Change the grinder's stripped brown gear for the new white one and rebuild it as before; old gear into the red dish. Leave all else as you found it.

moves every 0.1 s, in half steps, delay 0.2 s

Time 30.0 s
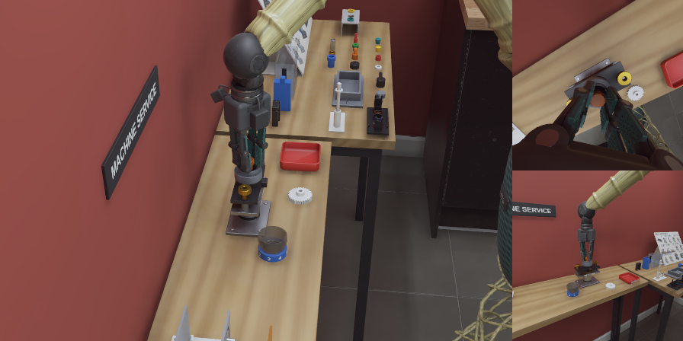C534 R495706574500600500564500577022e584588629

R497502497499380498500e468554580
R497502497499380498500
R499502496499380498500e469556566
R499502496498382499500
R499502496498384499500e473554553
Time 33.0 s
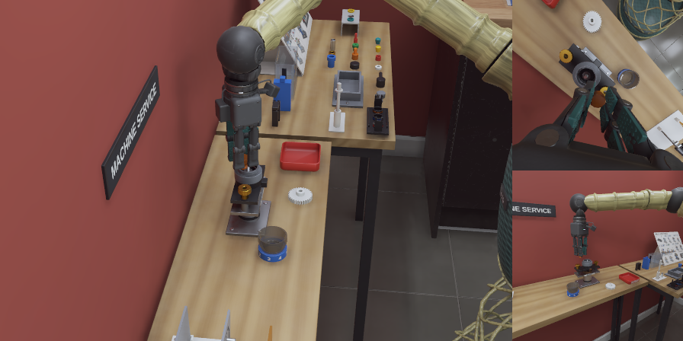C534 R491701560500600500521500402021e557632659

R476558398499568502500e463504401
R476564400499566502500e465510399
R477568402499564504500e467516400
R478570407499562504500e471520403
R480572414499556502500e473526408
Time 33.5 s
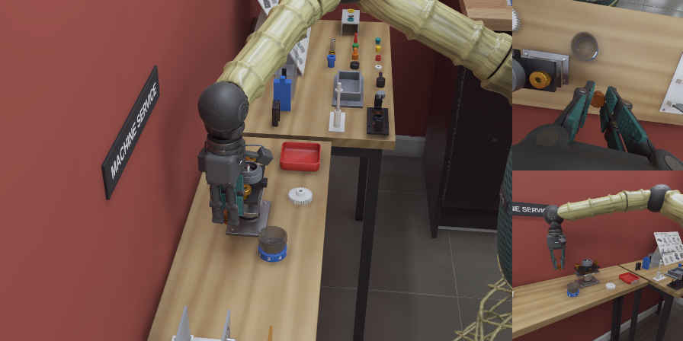C534 R484716533500600500460501408021e547634632

R481574424499548502500e477530417
R486570444499536502500e483530439
R491562464499524502500e486530459
R496546484499512502500
R499534496499504502500
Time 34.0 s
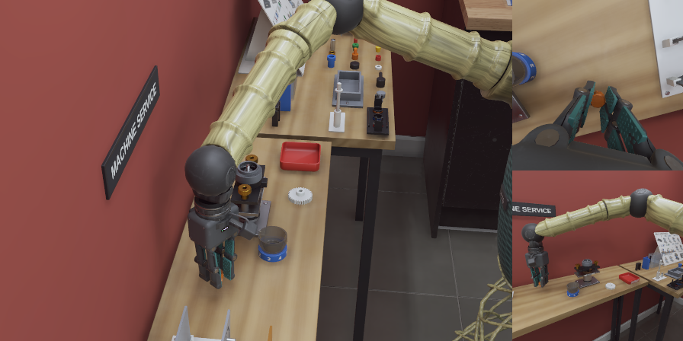C534 R479735515500600500428500431021e541642612

R500516500
hold
hold
R498502499
hold
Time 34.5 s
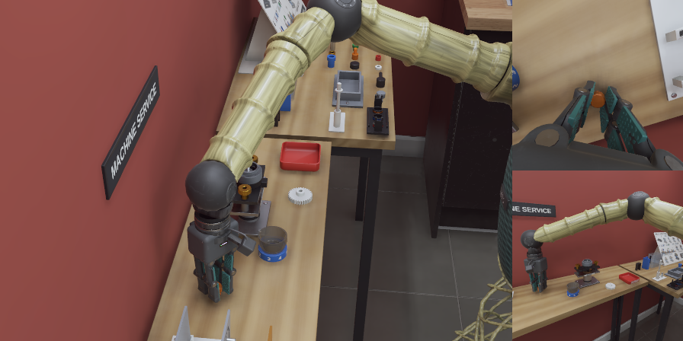C534 R479738515499600500427500432021e540643611

hold
hold
R500500500
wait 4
R500500500500500500517
hold
hold
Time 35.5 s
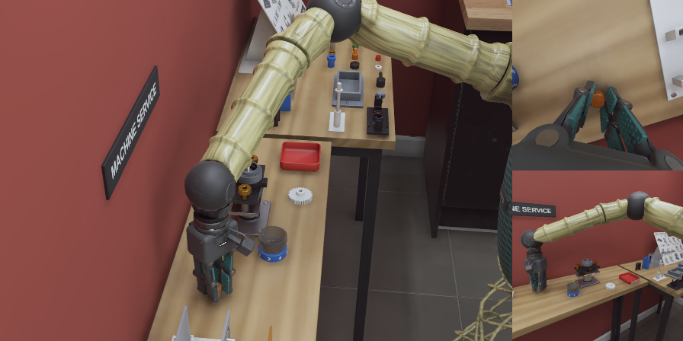C534 R478738515499600500427500432025e540643611

hold
R502490501
R502472501
R505452512500506500534
R512434532500516500500e519458536
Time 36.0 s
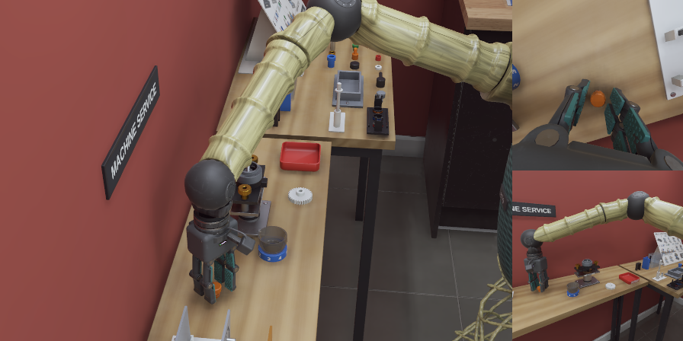C534 R479736515499600500427500432038e541642611

R515424558500524500500e528448557
R518422579500532500500e536440572
R521428591500538500500e542438580
R524432596501542498500e546440581
R525436598501544498500e550446582
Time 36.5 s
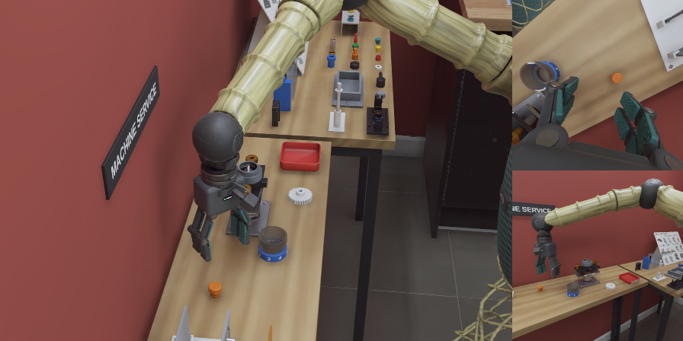C534 R483717531499600500412499452072e549627626

R526440602500544500500e554448581
R525446604500546500500e559452580
R525450606501546498500e559458579
R524462600501544498500e555466571
R521476589502538499500e550474561
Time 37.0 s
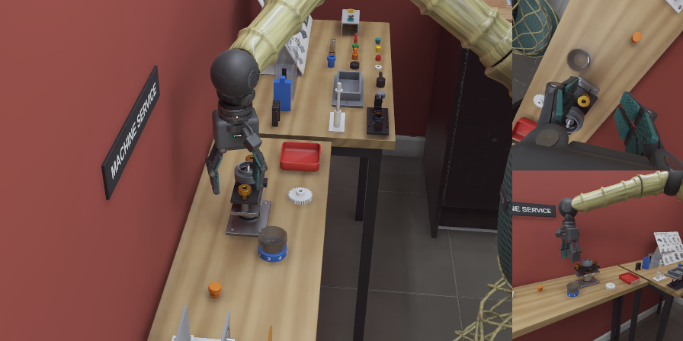C534 R490701558499600499400499491072e565614648

R517498567502530499500e533488544
R510524540501518498500
R503548519501508498500
R500562506
R500556500
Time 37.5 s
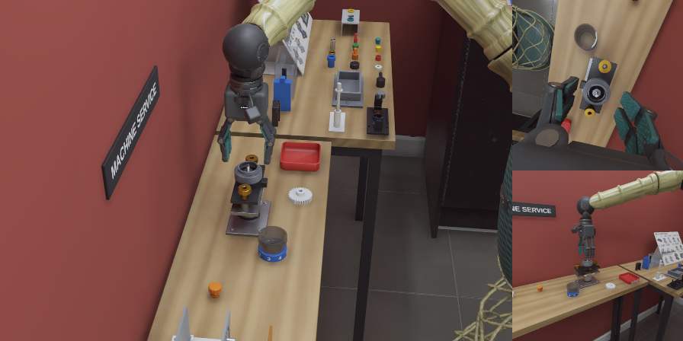C534 R494704573500600499401500514072e572612659

R500542500
R502524501e491512502
R502510501
R500500500499500502476
hold
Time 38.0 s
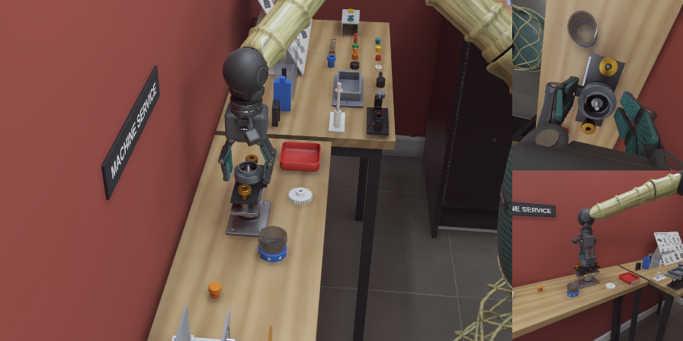C534 R494714574500600500401500514072e569615659

hold
hold
hold
hold
R501500498500500500490
hold
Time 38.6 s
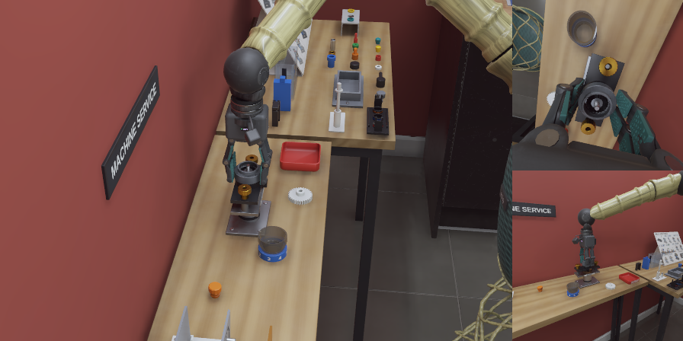C534 R494713574499600500401499514055e569615659

hold
hold
hold
R500480500
R500456500
R501434498e518480501
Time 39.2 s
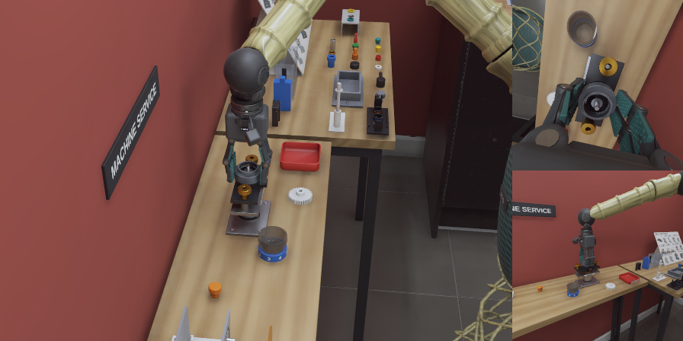C534 R494712574499600500401500514055e569614659

R502428494500502500500e517478498
R503444482500514500500e511476482
R506470462502532501500e504472462
R510500432502554501500
R513520408500572500500
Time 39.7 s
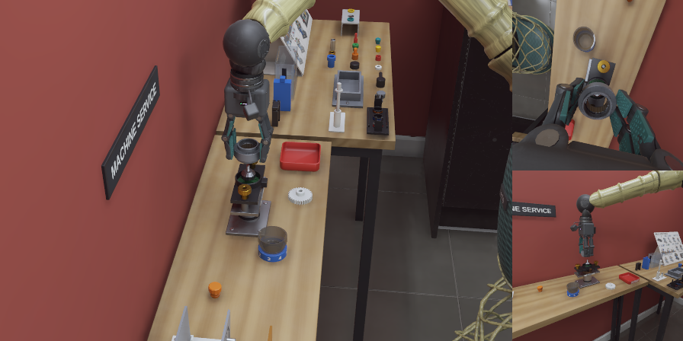C534 R495698570499600500403499526055e573608655

R514538396499582502500e487468389
R516550397499584502500e488474385
R515558400499584502500e489480381
R514562402499580502500e490488379
R515570407499576502500
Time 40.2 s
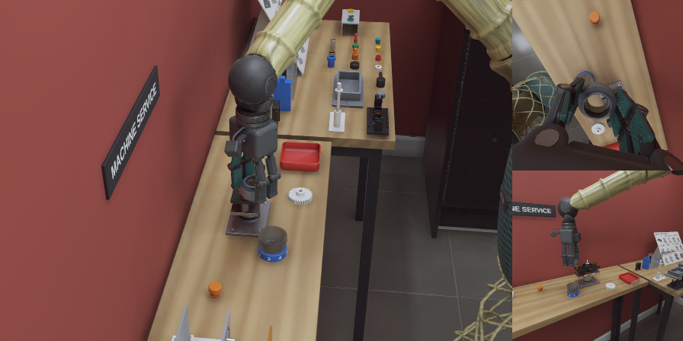C534 R498708543500600500446500584055e570600625

R513576414499572502500
R510580424499564502500
R509580438498552501500e488522409
R507574458498536501500e484526436
R504564476499520502500e485526456
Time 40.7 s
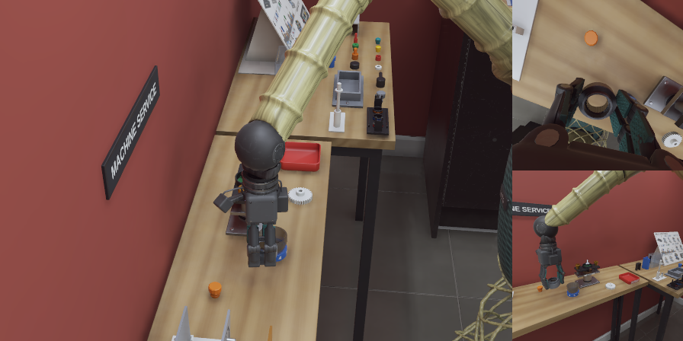C534 R501729521500600501505499600055e567602594

R503548490499510502500
R501532496
R500514500
hold
hold
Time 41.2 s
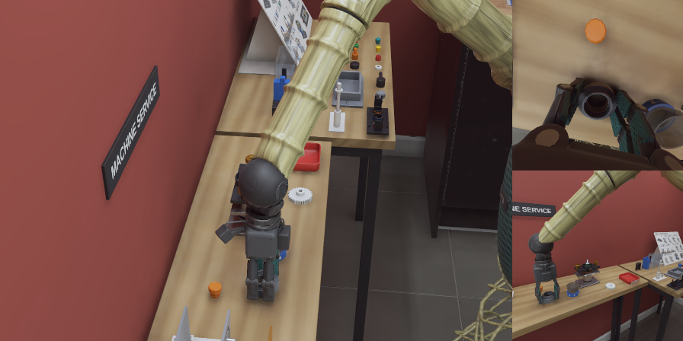C534 R502739518499600500515501599055e564606588

R500500500500500500500
hold
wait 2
R500500500500500500517
hold
hold
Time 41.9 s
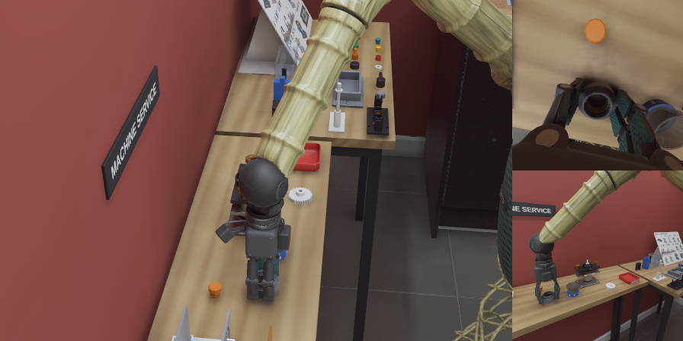C534 R502739518499600499515501599055e564606588

hold
R500492500
R500476500502498499500
R501456502502500499500
R502442507500506500500
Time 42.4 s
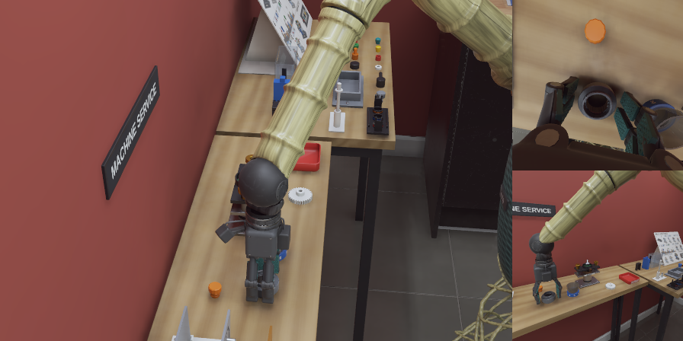C534 R502738518499600500515501599072e565605588

R499432520500518500466
R495428548500542500500e541454532
R492428575499562502500e550446537
R493434593500576500500
R493438600500582500500
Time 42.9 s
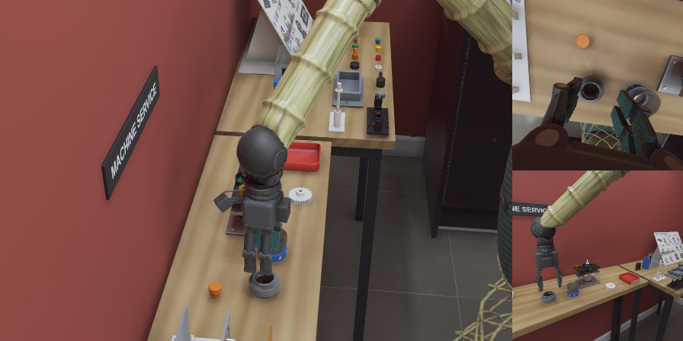C534 R501722525499600500536500593038e575594595

R491446601500586500500
R490452605500590500500e555458511
R489456609502592501500e550464507
R490464611502592501500
R490472611502594501500
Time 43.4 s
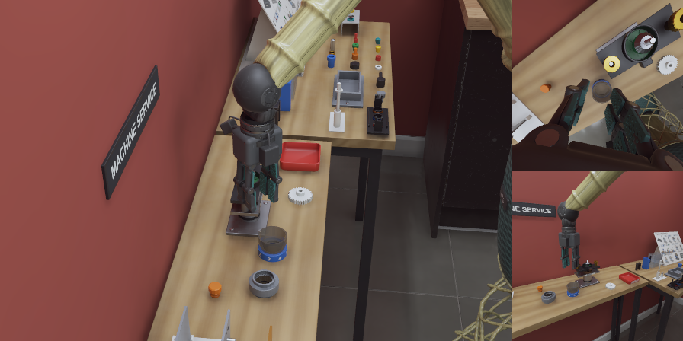C534 R499707553500600499592501539038e590581599

R491484609502592501500
R490502603502586501500e514494485
R491520585502572501500
R493540556502546501500
R496548528502524501500
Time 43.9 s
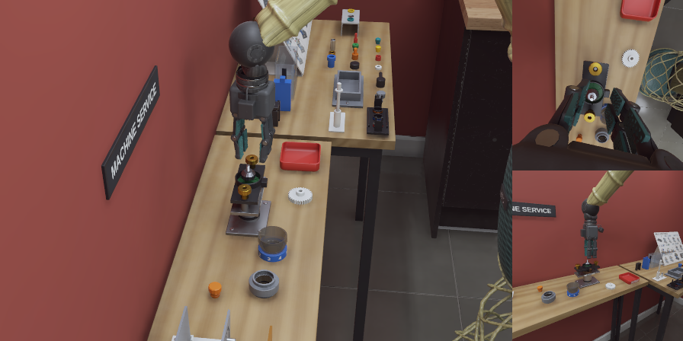C534 R497703582500600499591500458038e596578596

R499542510
R501528502502502501500
hold
R501502498500500500481
hold
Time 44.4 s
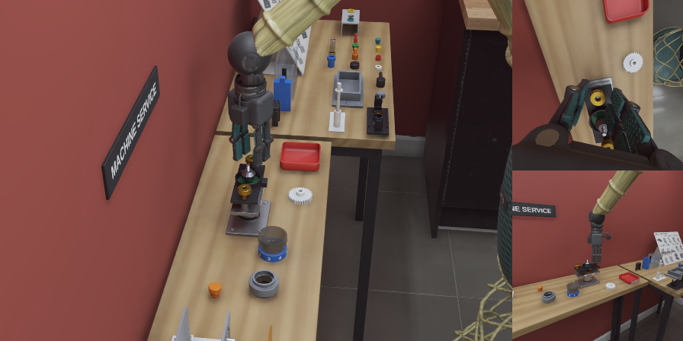C534 R496713588500600500582500443038e592581594

hold
hold
hold
hold
R500498500500498500495
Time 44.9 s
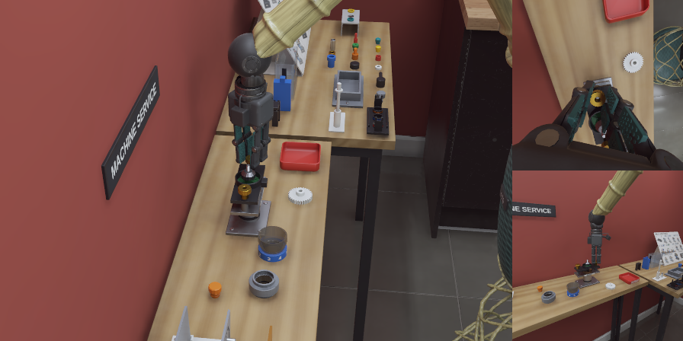C534 R496713587500600500582500443024e592581594

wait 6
R500498500500450500500
R501498498500400500500e490500590
R501498498499380498500
R501498498499380498500e481514615
R501498498499380498500
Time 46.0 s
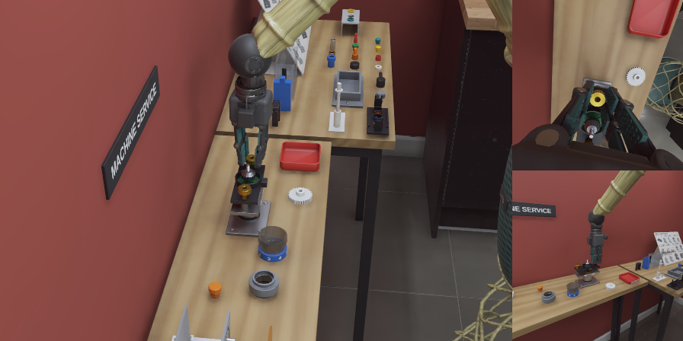C534 R496713587499600501600501498024e590581608

R501498498497380497500
R501500498497380497500e477536606
R501500496499380498500
R501500496499380498500e475546597
R501500496499380498500
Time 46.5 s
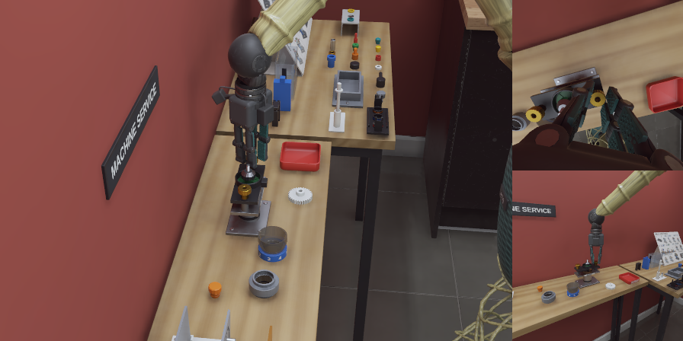C534 R496712588499600501545500589023e585588635

R501500496497380497500e476554587
R501500496497380497500
R501500496499382498500e476556572
R502500494499386498500
R500500494497386497500e480556559
